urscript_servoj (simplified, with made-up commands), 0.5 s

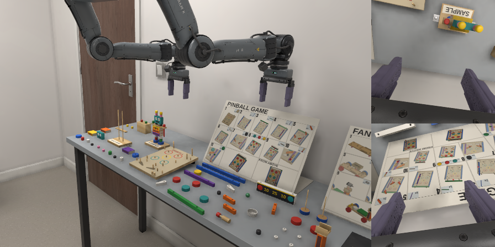R joints 21 6 16 77 -2 -99 -15, 538 -389 313, 0 0 -100, 0 100 0, 94. L joints 14 -5 -17 79 -1 -94 19, 495 98 265, 0 0 -100, 0 100 0, 94. Torso joints 756. Base. Camera -486 -924 536, 68 67 -28, 71 -71 3
right: servoj([0.3743, 0.1036, 0.2711, 1.3402, -0.0290, -1.7278, -0.2618])
right: rq_move(0)
left: servoj([0.2460, -0.0807, -0.3040, 1.3830, -0.0212, -1.6418, 0.3356])
left: rq_move(0)
set_torso([0.756])
set_base([0.000, 0.000, 0.0000])

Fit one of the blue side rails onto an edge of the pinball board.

right: servoj([0.3741, 0.1027, 0.2717, 1.3401, -0.0287, -1.7276, -0.2617])
left: servoj([0.2457, -0.0798, -0.3043, 1.3841, -0.0214, -1.6424, 0.3355])
set_base([0.000, 0.013, -0.0001])
